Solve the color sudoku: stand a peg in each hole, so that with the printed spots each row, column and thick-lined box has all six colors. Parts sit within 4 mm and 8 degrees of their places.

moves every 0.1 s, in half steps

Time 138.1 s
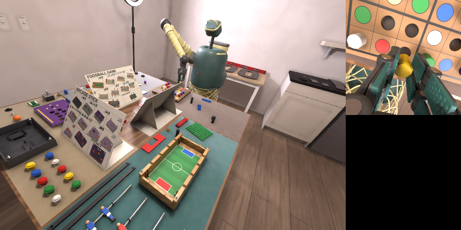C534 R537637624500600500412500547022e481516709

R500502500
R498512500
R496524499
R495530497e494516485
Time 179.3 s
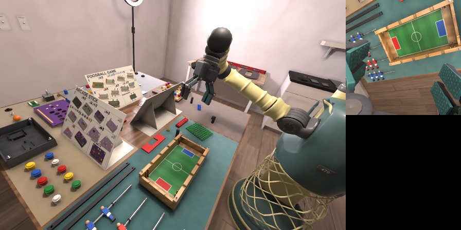C534 R533563385479595478592527530100e592559497

B533500514
B542501517
B550501520
B556501521
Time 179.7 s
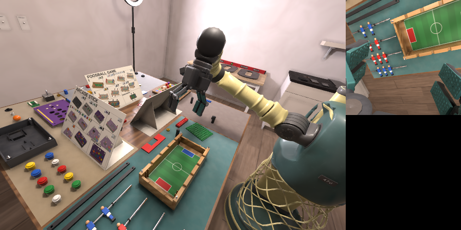C534 R520563360481596478590526535100e576559477

B561502522
B565502524
R501500496 B567502522
B567502522
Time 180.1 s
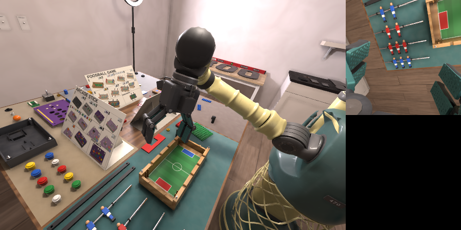C534 R505563322482596477587526541100e552559444

B564502521
B559501520
B554501517
R503496504 B547501516
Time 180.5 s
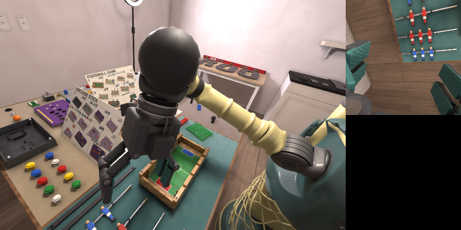C534 R493563289484596476585526546100e533559412

B538501513
B528501509
B518500505
hold
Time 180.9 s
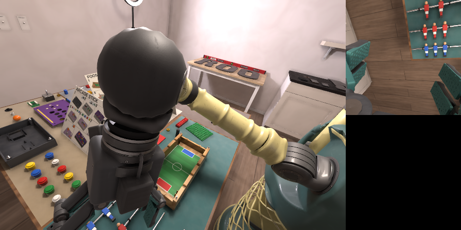C534 R489563275485596475584526549100e524559396

hold
hold
hold
hold
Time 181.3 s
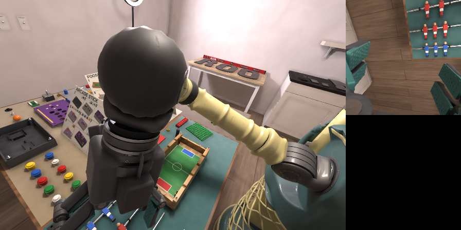C534 R489563275485596475583526549100e523559395

hold
hold
hold
hold
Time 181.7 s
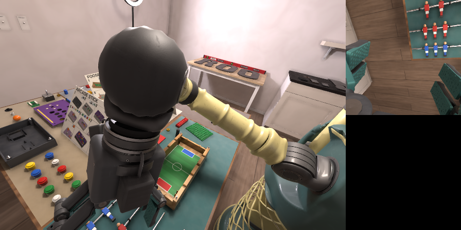C534 R489563275484596475583526548100e523559396

R502498500508458511500
R502498500513418522500
R502498500516404526500
R502500500516404526500
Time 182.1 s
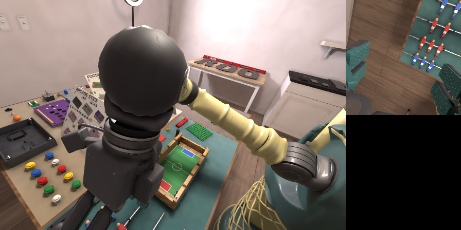C534 R489563275485596475538529588100e523559396

R502500498516402526500e495510497
R502500500516402526500
R500500500516404526500
R502498500516404526500
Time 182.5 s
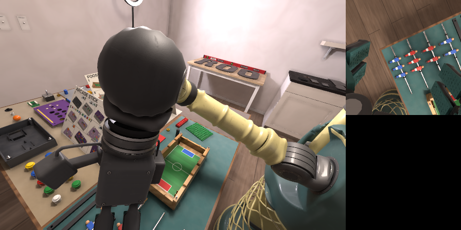C534 R489563275485596475462518591100e523560395

R504498499516404526500
R502498500516402526500e496510499
R500500500511426521500
R500500498505466509500
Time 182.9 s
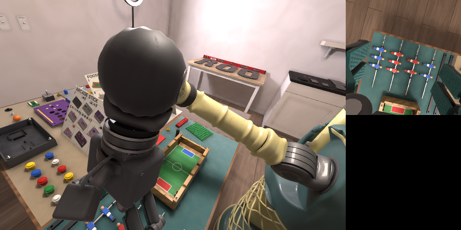C534 R489563275485596475415500553100e522562395

hold
hold
R504498499500500500500
hold
hold
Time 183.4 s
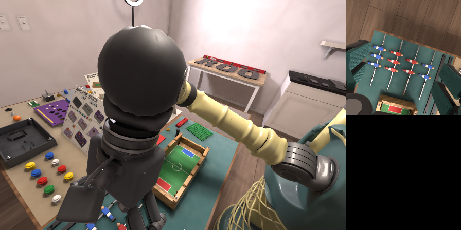C534 R489563275485596475415500552100e522561395

B503500501
B510500504
B521500508
B531500512
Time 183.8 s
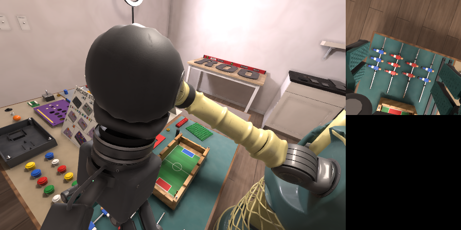C534 R487563269485596475414500551100e519562389

B541501516
B549501519
B556501519
R502500498 B562501522
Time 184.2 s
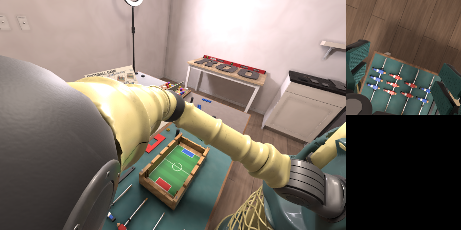C534 R480563240487596474411500546100e506562361

R501500496 B565501524
B566502524
B565502524
B562501521
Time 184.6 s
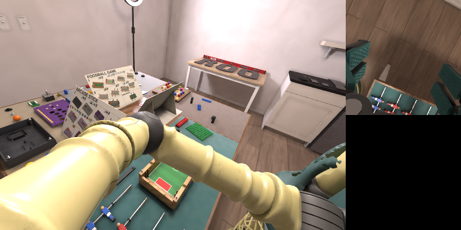C534 R473563199489596473408500540100e490561322

B559501520
B552501519
R502498500 B544501516
R503496506 B535501512
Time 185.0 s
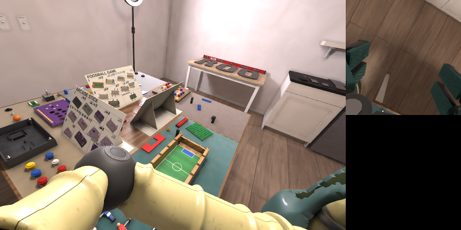C534 R470563167490596473406500534100e479561291

B524500508
B513500504
B505500501
B503500498
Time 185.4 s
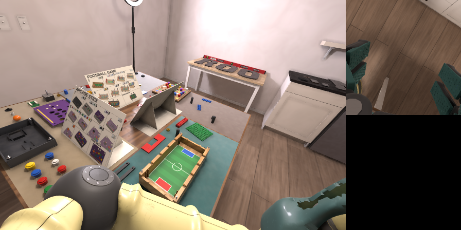C534 R469563158490596473406500533100e477561281

B506500494
B510500490
B514500487
B518500483
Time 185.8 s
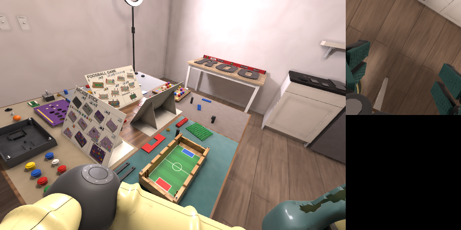C534 R465563159490596473406500535100e476561282

B522500480
R500500500 B526500477
R500500500 B530499474
B533499470
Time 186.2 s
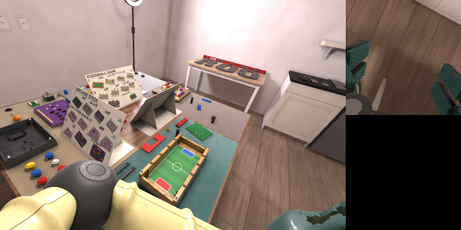C534 R454563162488596474409500542100e474562284

B536499469
B540499467
B544499463
R500500500 B547498460
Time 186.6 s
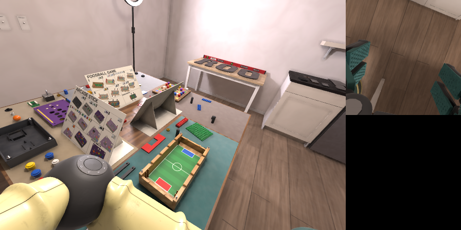C534 R439563167485596475414500551100e470562287

B549498457
B552498457
B555498454
R500500498 B558498451
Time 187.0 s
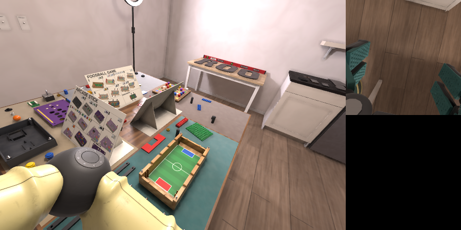C534 R420563177482596477422500562100e467562291

B560497449
B562497446
B564497446
B566497445
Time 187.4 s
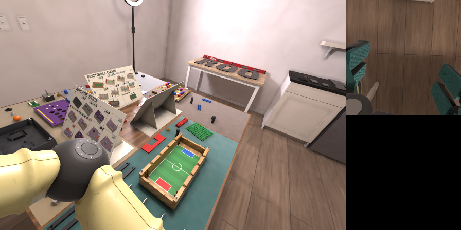C534 R398563192478596480433500574100e464562297

B568496443
B570496440
R502500502 B571496441
B572496440
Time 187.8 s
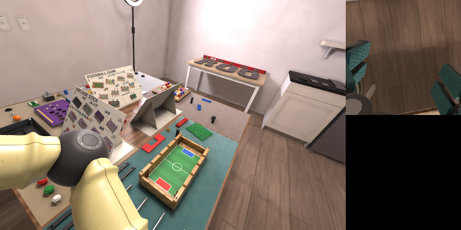C534 R378563213475596485447500585100e461562304

B573496438
B574495437
B574495437
B575495439
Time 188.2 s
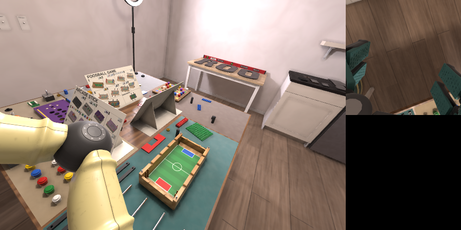C534 R361563239473596490465500594100e460562312

B575495439
B575495438
B574495438
B574495438
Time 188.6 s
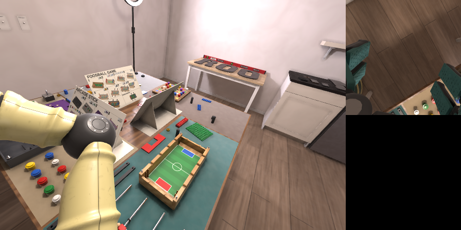C534 R348563268471596495484500599100e461562320

R500498500 B574495439
B573495440
B572496441
B571496442
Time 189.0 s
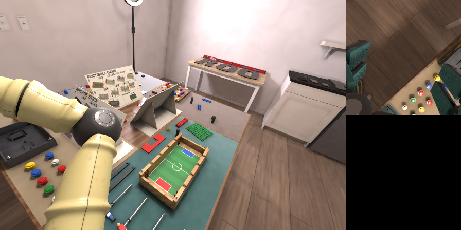C534 R342563297471596501503500600100e462562327

B569496441
B567496443
B566496445
B564496447
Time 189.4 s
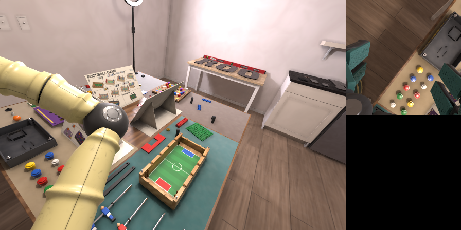C534 R342563326472596506521500598100e465562334

B562496450
R502498498 B560497452
B558497454
B556497456
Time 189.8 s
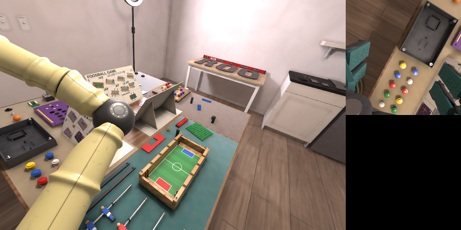C534 R345563352473596511537500593100e469562339

B552498459
R500498498 B549498461
B547498463
B544498466
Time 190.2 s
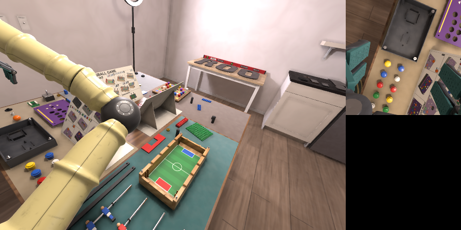C534 R352563372475596514549500587100e472562343

R498500498 B540499469
B537499472
B534499474
B530499477
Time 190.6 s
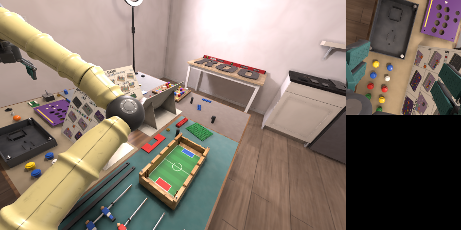C534 R357563386476596517557500582100e475562346

B526499480
B523500483
R497498496 B519500487
B515500488
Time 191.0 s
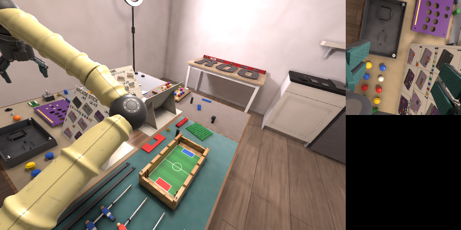C534 R361563395477596518562500579100e476562348

B512500490
B508500493
B504500495
B505500495
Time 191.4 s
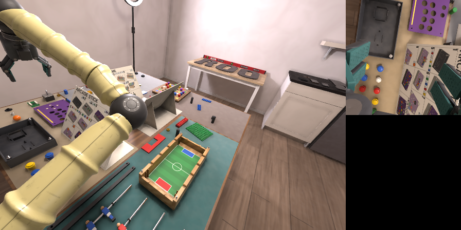C534 R362563398477596518563500577100e476561348

B514500492
B527500487
B539499484
B549499480
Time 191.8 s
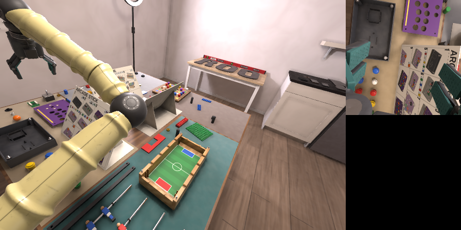C534 R363563406478596520567500575100e475562352

B556499478
R498500500 B559499477
B557499477
B550499479
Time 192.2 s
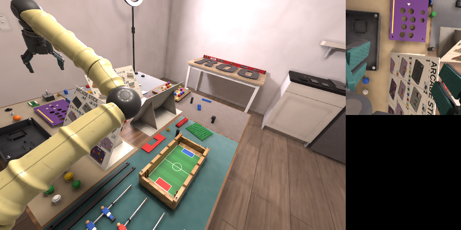C534 R361563425480596521572500570100e468562362

B541500483
R499496496 B529500488
B514500493
hold
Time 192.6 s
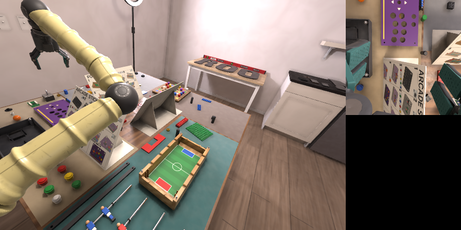C534 R359564434481596521574500567100e465561368

hold
hold
hold
hold
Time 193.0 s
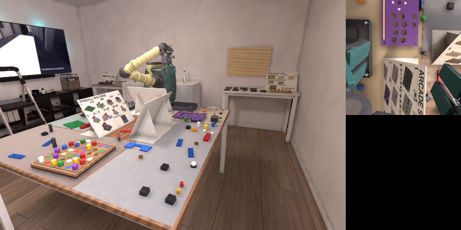C517 R493531659523596482437500422100e379529707

hold
hold
hold
R508514490500500500460
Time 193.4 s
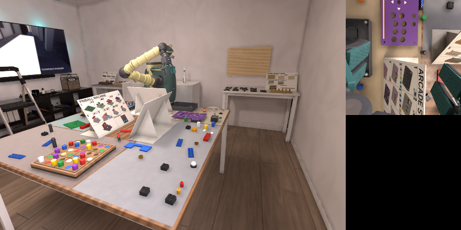C517 R492531659523596482437500422100e378529707

R519534476500502500460
R529554463498514500460
R535566453498526498466
R537568451496534496500
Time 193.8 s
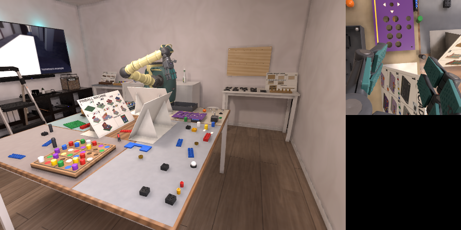C517 R497541651521596479430500429060e381529706

R535566453496536496500
R533560457496536496500
R531556461496538498500e528496489
R529554463494538498500
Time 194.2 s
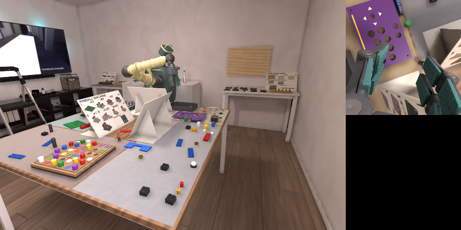C517 R505555641516595472413500451056e387527703

R529554463494536498500
R527552463494536498500
R527550465494538498500
R527550465494538498500
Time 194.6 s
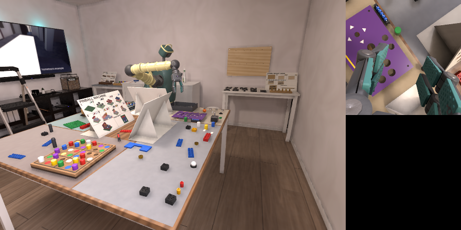C517 R510567632508593465403500477056e396523701

R527550465496536498500
R527552463494536500500e556492485
R529554465494536500500
R529556465494538500500
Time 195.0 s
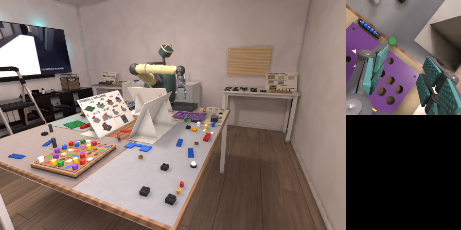C517 R516579624498592461400500505056e409521698

R527558463494538500500
R529564463494536500500e574502486
R527572465496536500500e576514484
R523574470496532500500e568518485
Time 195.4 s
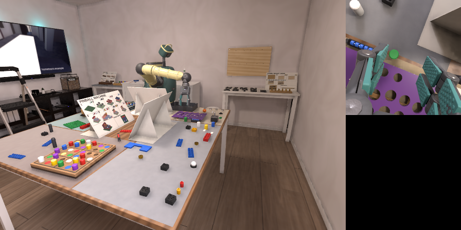C517 R522594615486591460405500533056e425521695

R516570478496526500500e556520487
R510550488496514500500e534514493
R504532496498506500500e516514494
R502512500e504508498
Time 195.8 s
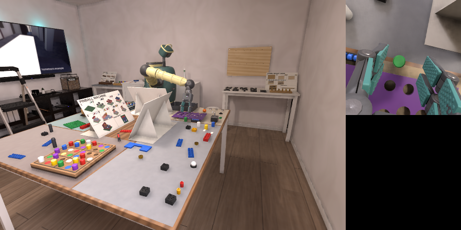C517 R524606612481590461410500545056e434525693

hold
R502498502
hold
hold
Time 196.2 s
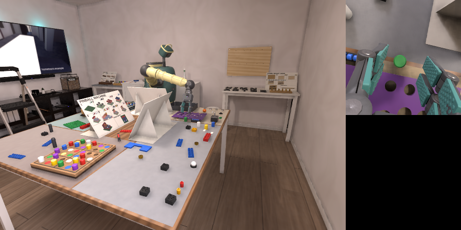C517 R525606612481590461410500545056e434525693

Re510478506
Re522458514
Re528450519
Re530454519
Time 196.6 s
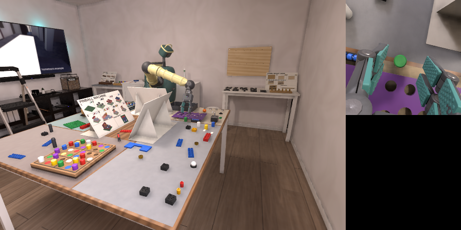C517 R525606612481590461410500544056e438518695

Re532452521
R500500502e534456521
Re538456523
R502496502e540458523
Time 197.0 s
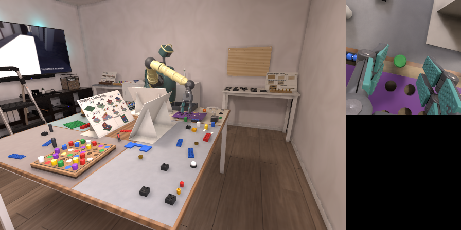C517 R524606612481590461410500545056e446508700

Re528472517
hold
hold
R498502500500500500486
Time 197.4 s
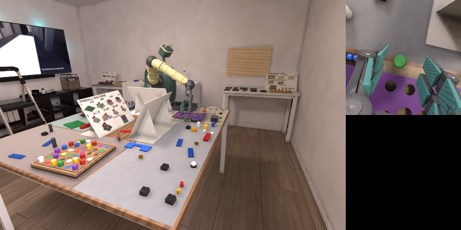C517 R524606612481590461411500545056e449504702

R494510492
R490522484
R490532482
R494536484
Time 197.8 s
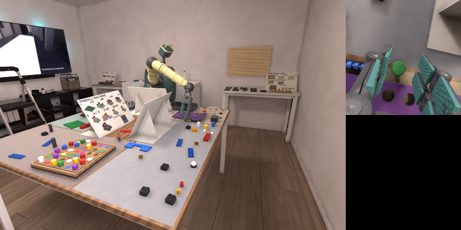C517 R523612608481590461411500545042e450507700

R496532490
R498526498
R500518502
R502510500
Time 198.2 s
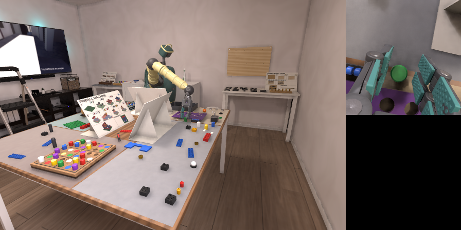C517 R522617607481590461411500545042e452510699

hold
hold
R500498502500498500475
hold
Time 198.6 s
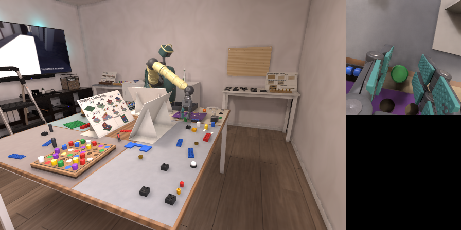C517 R522618607481590461410500544036e452510699

R500498502500500500500
hold
R500496502
R500478502e492496500
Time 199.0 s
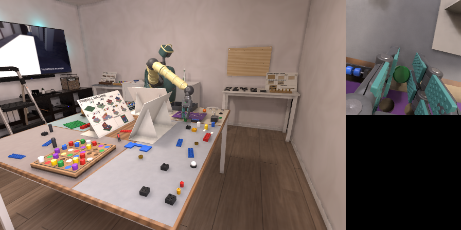C517 R522617608481590461410500544024e452510699

R500456502500500500492e484488504
R498430506502494500500e474474511
R498412514504488498500e460464515
R493404532506482498500e440460519
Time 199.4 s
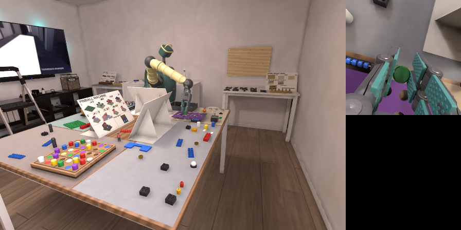C517 R522601610484591461408500538024e445505701

R487408552508476498500e424460522
R483420566510470498500e413464524
R480428574510468498500e410472522
R480436578512468498500e410484520
